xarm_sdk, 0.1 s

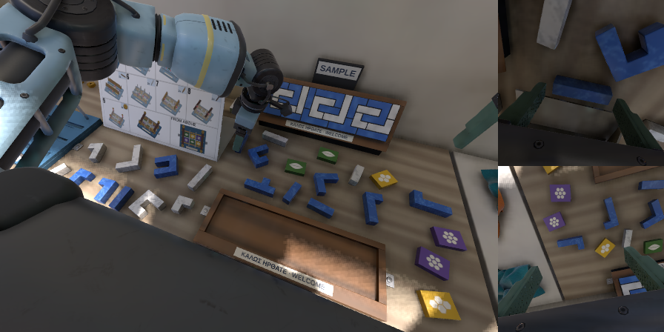R 499 -265 1098, 0 0 -100, 1 100 0, 110. L 573 199 898, 0 26 -97, -100 -4 -1, 90. Base. Head 21 53. Camera 175 27 1322, 56 21 -80, 36 -93 0
right.set_servo_cartesian([499.4, -265.1, 1097.8, 179.9, 0.2, 179.5])
right.set_gripper_position(850)
left.set_servo_cartesian([572.8, 199.2, 897.9, -179.4, 14.8, -87.4])
left.set_gripper_position(695)
base.move(0.0, 0.0, 0.0)
head.move(20.9, 53.0)

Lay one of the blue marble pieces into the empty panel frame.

right.set_servo_cartesian([499.5, -265.3, 1097.8, 179.9, 0.2, 179.5])
left.set_servo_cartesian([573.0, 199.2, 888.0, -179.5, 14.7, -87.3])
left.set_gripper_position(533)
base.move(-0.1, -0.1, 0.0)
